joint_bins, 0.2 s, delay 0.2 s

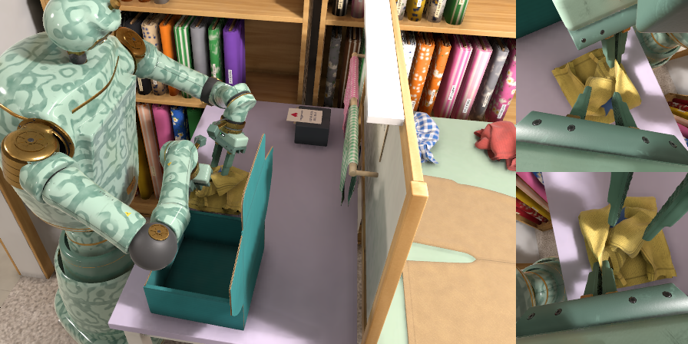R joints 83 24 -95 126 -140 75 -5, 339 39 52, 2 46 -89, 100 -3 0, 4. L joints 56 29 -47 116 131 -138 -5, 394 91 85, -23 -29 -93, -77 63 0, 38. Torso joints 249. Base. Camera 668 -867 944, -13 74 -66, 99 17 0

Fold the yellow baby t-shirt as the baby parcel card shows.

128 128 128 128 128 128 128 5 122 127 129 128 123 129 125 81 128 128 128 128
